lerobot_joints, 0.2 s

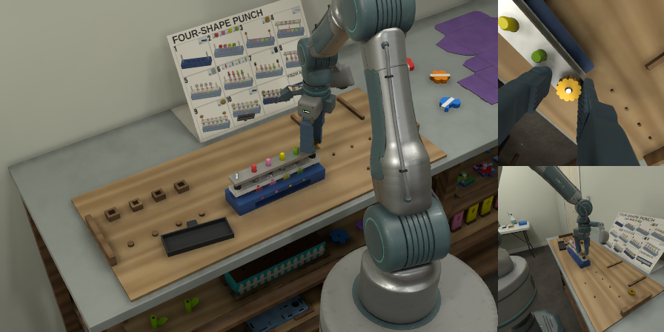R joints 25 24 113 0 42 131, 476 -205 112, 1 -1 -100, 41 -91 1, 36. Torso joints 191. Base. Camera -482 761 1174, 60 -47 -65, -64 -77 -4
{"j1.pos": 24.6, "j2.pos": 24.2, "j3.pos": 113.3, "j4.pos": -0.2, "j5.pos": 41.9, "j6.pos": 131.1, "grip.pos": 40, "t1.pos": 190.7, "forward.pos": 0.0, "left.pos": 0.0, "turn_left.pos": 0.0}

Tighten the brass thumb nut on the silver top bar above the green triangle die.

{"j1.pos": 24.3, "j2.pos": 24.5, "j3.pos": 112.2, "j4.pos": -0.2, "j5.pos": 43.2, "j6.pos": 114.9, "grip.pos": 40, "t1.pos": 190.8, "forward.pos": 0.1, "left.pos": 0.0, "turn_left.pos": 0.0}
